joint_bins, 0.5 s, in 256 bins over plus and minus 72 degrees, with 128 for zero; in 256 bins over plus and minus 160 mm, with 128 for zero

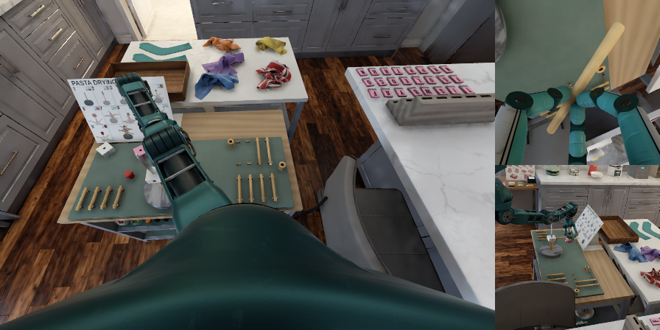R joints -33 66 35 8 -113 92, 567 241 194, 15 -54 -83, 58 -63 51, 6, tips 0 -18 152, 7 4 147, -7 4 147. Torso joints 615. Base. Head -2 60. Camera 97 -2 764, 50 -2 -86, -4 -100 0

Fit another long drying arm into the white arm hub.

98 122 140 98 128 110 0 128 128 128 128 128 128 128 128 128 128 128 128 128 128 128
